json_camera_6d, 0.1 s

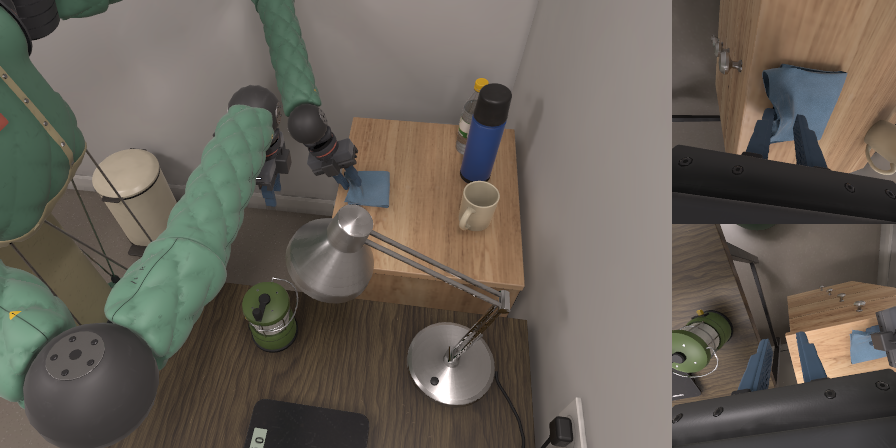R -126 -62 1005, 5 60 80, 16 -79 59, 30. L 38 -104 1253, 49 57 66, 86 -21 -46, 24. Camera 1736, -5 -60 -80
{"right": {"position": [-0.126, -0.062, 1.005], "rotation": [-0.986, -0.102, 0.134, 0.162, -0.793, 0.588], "gripper": 0.030}, "left": {"position": [0.038, -0.104, 1.253], "rotation": [0.119, -0.797, 0.592, 0.864, -0.210, -0.457], "gripper": 0.024}}

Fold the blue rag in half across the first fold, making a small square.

{"right": {"position": [-0.126, -0.062, 1.005], "rotation": [-0.986, -0.102, 0.134, 0.162, -0.793, 0.587], "gripper": 0.030}, "left": {"position": [0.034, -0.115, 1.239], "rotation": [0.119, -0.801, 0.586, 0.915, -0.141, -0.379], "gripper": 0.024}}
